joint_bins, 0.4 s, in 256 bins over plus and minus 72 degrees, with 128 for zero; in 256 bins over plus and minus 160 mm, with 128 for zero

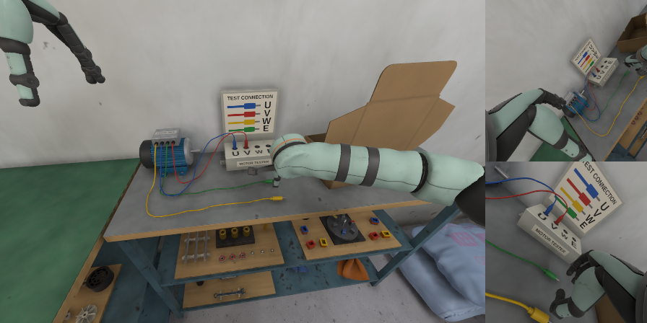R joints 99 48 -77 98 78 -91 111, 627 -81 63, 11 0 -99, 99 -10 11, 17, tips 14 19 90, 14 60 91, 6 36 62. L joints 140 85 -71 106 145 -123 98, 444 226 379, 0 0 -100, -100 0 0, 81, tips 13 10 103, 18 -89 104, 3 -90 105. Torso joints 157. Base. Camera 215 3 434, 80 3 -60, 3 -100 -1

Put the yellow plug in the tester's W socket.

133 118 116 126 139 106 119 55 128 128 128 128 128 128 128 128 128 128 128 128 128 128 128 128 255 128 128 128 128 128 128 128 128 128 128 128 128 128
